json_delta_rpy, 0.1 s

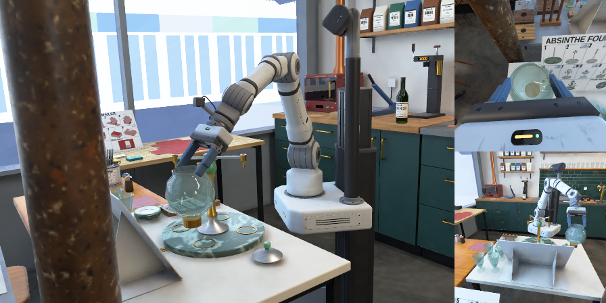R 508 560 318, 61 36 -71, 52 -85 1, 80. Base. Camera 495 1560 557, -8 -98 -20, -99 9 -5

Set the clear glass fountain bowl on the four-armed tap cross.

{"arm": {"position": {"x": -10.5, "y": -19.3, "z": 13.4}, "rotation": {"roll": -0.1, "pitch": 0.0, "yaw": -3.2}, "grip": 0.64}}
